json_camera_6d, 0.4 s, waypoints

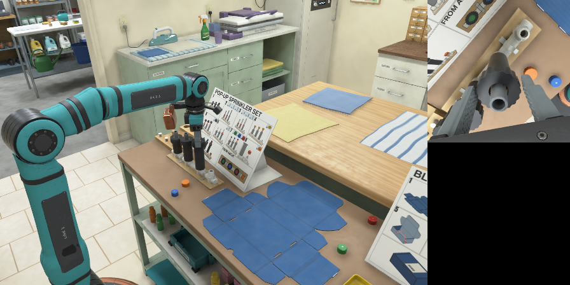R -60 -9 1301, 5 87 49, -1 49 -87, 58. Base. Camera 793, -4 -87 -49
{"arm": {"position": [-0.060, -0.009, 1.301], "rotation": [0.999, -0.035, -0.031, -0.010, 0.491, -0.871], "gripper": 0.058}, "base": [0.000, 0.000, 0.000]}

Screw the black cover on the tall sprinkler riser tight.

{"arm": {"position": [-0.060, -0.009, 1.301], "rotation": [0.986, 0.041, -0.162, -0.161, 0.490, -0.856], "gripper": 0.040}, "base": [0.000, 0.000, 0.000]}
